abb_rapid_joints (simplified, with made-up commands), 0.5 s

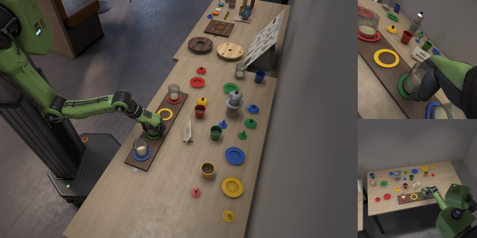R joints 8 0 99 -70 0, 530 -154 53, 0 0 -100, 100 0 0, 46, tips 13 15 124, 24 77 125, 6 74 124, -10 43 56. Torso joints 785. Base. Camera 669 -789 900, -2 64 -77, 100 4 0
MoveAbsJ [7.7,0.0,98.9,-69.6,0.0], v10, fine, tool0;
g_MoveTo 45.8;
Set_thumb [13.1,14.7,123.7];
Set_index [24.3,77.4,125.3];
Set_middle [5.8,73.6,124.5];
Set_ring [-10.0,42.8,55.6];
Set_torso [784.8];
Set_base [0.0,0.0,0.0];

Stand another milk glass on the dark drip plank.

MoveAbsJ [7.3,-0.2,97.5,-67.8,-0.1], v20, fine, tool0;
g_MoveTo 31.2;
Set_thumb [13.1,28.6,121.8];
Set_index [23.5,69.5,123.8];
Set_middle [5.9,69.5,123.3];
Set_ring [-9.8,42.4,55.8];
Set_base [-0.1,0.0,0.0];
